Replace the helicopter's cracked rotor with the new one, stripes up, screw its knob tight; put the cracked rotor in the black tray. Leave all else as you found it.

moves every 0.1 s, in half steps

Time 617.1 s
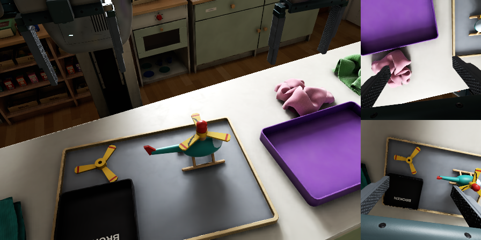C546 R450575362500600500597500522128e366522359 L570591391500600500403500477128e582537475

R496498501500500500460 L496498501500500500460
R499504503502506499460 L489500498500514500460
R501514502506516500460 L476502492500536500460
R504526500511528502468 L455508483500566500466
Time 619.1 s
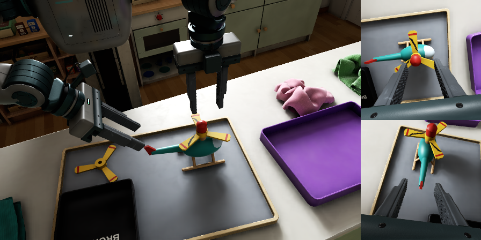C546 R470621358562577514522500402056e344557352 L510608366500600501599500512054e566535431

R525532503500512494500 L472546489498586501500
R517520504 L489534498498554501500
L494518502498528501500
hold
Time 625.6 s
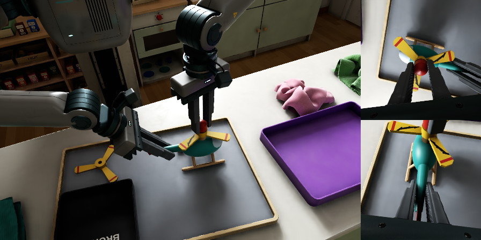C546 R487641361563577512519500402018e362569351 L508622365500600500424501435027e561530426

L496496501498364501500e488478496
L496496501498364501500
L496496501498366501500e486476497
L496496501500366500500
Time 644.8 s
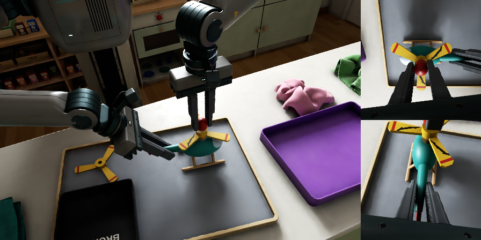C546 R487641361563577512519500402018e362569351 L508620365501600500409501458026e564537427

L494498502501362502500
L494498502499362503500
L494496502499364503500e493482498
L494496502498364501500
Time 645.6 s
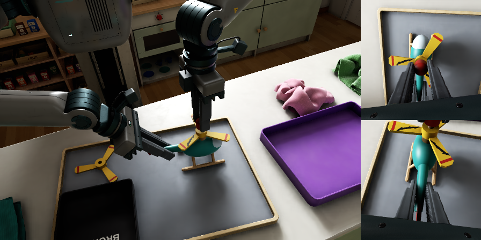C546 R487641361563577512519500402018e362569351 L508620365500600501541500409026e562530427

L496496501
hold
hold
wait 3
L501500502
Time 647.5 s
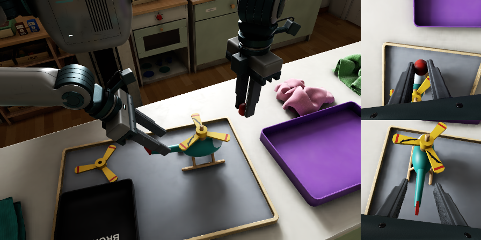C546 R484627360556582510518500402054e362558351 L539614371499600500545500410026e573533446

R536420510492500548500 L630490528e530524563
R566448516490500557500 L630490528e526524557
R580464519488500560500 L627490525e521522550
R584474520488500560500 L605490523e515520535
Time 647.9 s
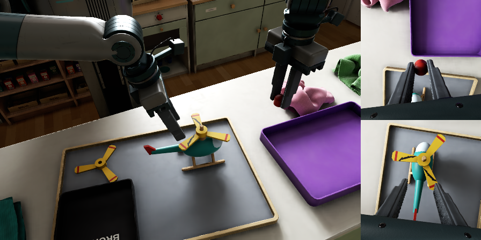C546 R496618362526596506519501402054e389541357 L562613375499600500545500411026e579538458

R580480519489500555500 L577492518e508510522
R569492519490500542500 L542494510
R553504516492500529500
R531510510 L503496501
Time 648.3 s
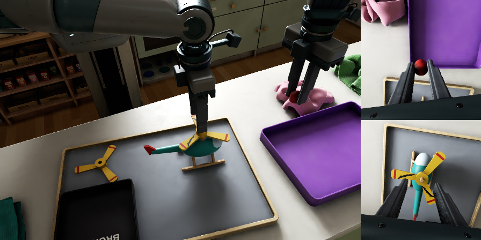C546 R507617365501600501519501402054e420538372 L570613377500600500545500410026e580539461

hold
hold
L496496501
hold
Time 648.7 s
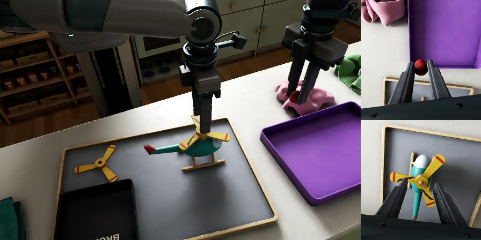C546 R509618365500600500519500402054e424539374 L570612377500600500545500411026e580539461

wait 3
L496496501
hold
hold
R496516500
R495532498
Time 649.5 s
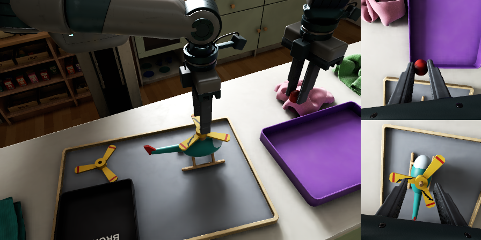C546 R508619365500600500519500402054e424540374 L570612377500600500545500411026e580539461

R495544498
R496540500
R496526501
hold
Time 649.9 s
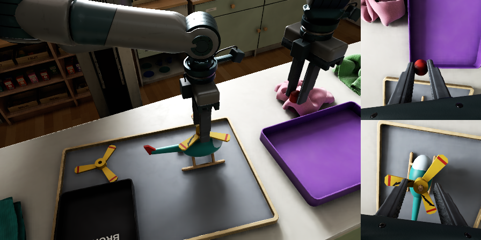C546 R508626364500600500519500402054e424544373 L570612377500600500545500411026e580539461

hold
R499498503500500500460
R499498503500500500460
R499498503500500500460
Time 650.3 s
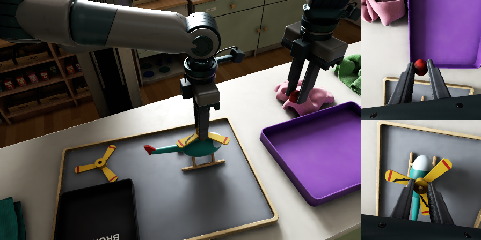C546 R508626364500600500519500402027e424544373 L570612377500600500545500411026e580539461

R496498501500500500490
R496498501500500500490
R496498501500500500490
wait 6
R496498501
hold
hold
R496490501
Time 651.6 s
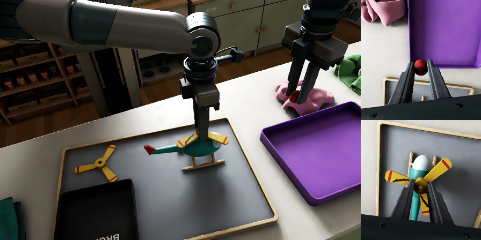C546 R508626364500600500519500402027e424544373 L570612377500600500545500411026e580539461

R496480501
R496466501
R496454501
R496446501
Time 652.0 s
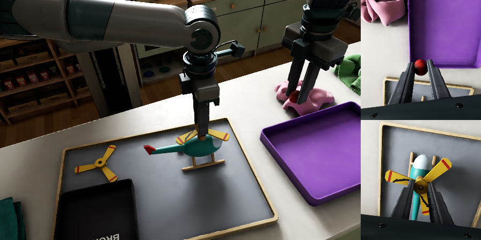C546 R508621364500600500519500402027e424542373 L570612377500600500545500411026e580539461

R493446498
R468460482
R440474459
R410488438
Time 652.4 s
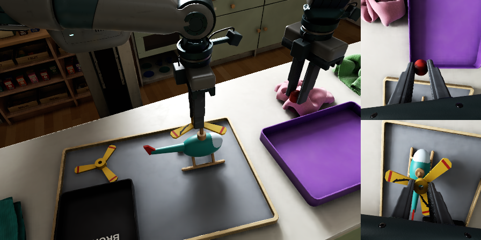C546 R504614361500600500519500402027e419537371 L570612377500600500545500411026e580539461

R396494428
R391504426
R393514425
R395530426e415516461
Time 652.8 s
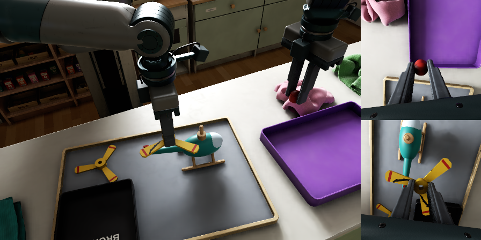C546 R486615348501600500519500402027e402536362 L569612377500600500545500411026e580539461

R396544428e418524464
R399554431e422528469
R400556433
R401558430
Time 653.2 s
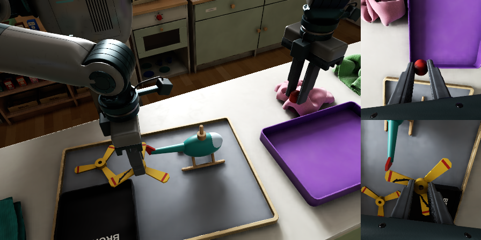C546 R468623335500600500519500402027e387540356 L570612377500600500545500411026e580539461

R402558432
R402558432
R407556435
R421548444
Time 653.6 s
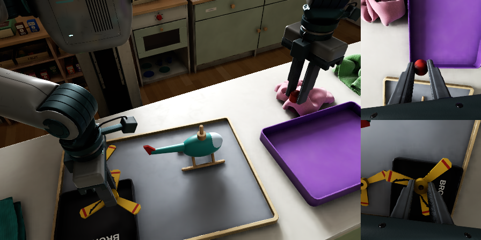C546 R451634323500600500519500402027e374547353 L570612377500600500545500411026e580539461

R440536459
R464520477
R482506492
R493500498
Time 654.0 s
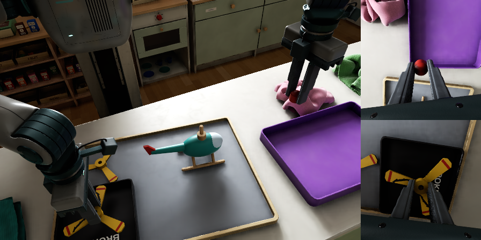C546 R444639318500600500519500402027e368550352 L570612377500600500545500411026e580539461

hold
hold
R498516501
R500536500
R500548500
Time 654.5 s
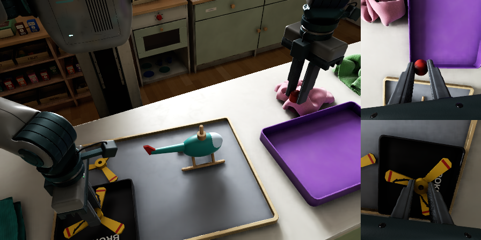C546 R444642317500600500519500402027e369552352 L570612377500600500545500411026e580539461

R500546500
R498536501
R498526501
R498514501
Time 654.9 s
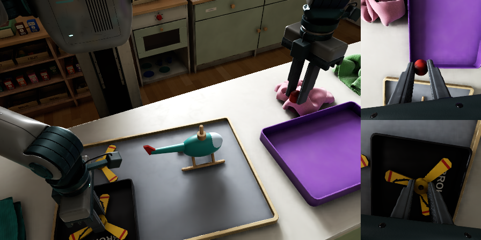C546 R444649317500600500519500402027e370557351 L570612377500600500545500411026e580539461

hold
hold
hold
hold
R498500501500500500519
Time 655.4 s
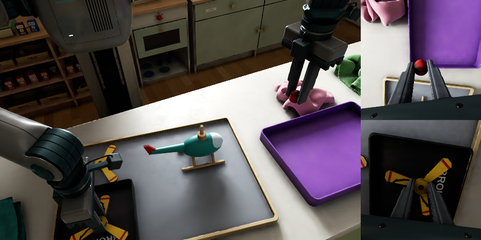C546 R444650317500600500519500402027e370557351 L570612377500600500545500411026e580539461

hold
hold
hold
R499492503500500500508
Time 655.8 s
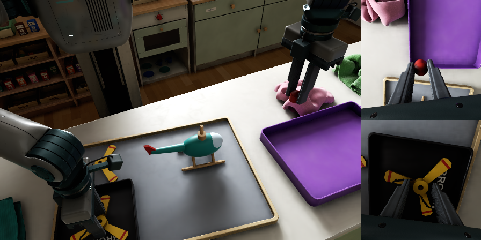C546 R444650317500600500519500402054e370557351 L570612377500600500545500411026e580539461

R499472503
R496450508e499468503
R491446538
R484456572
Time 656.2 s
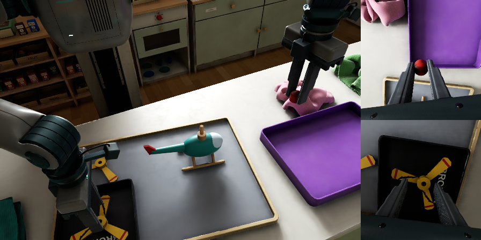C546 R443643320500600500519500402054e368552352 L570612377500600500545500411026e580539461

R477470605
R476476618
R474486623
R475498627e470476505
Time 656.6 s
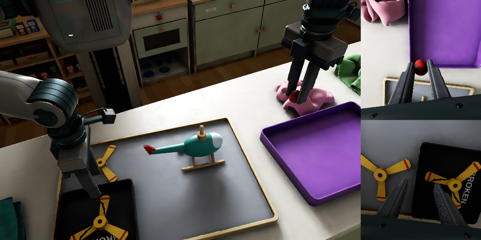C546 R439640340500600499519499402054e360545352 L570612377500600500545500411026e580539461

R474508625e484484504
R476518618e490492502
R481526591e497504499
R486532561
